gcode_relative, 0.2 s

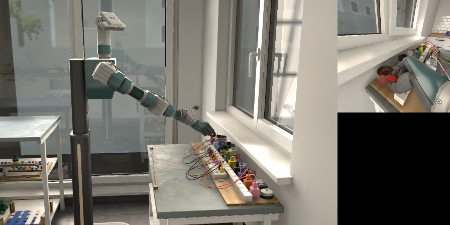R 694 49 870, 68 -4 -73, 29 -90 32, 11, tips 15 28 125, 16 65 126, 6 44 74, -10 40 66, -22 39 59. Base. Camera 183 -1980 1434, 11 97 -20, 99 -12 1

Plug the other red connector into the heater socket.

G91 G1 X-0.1 Y-0.8 Z-3.3 A0.0 B0.0 C0.0 S11.3
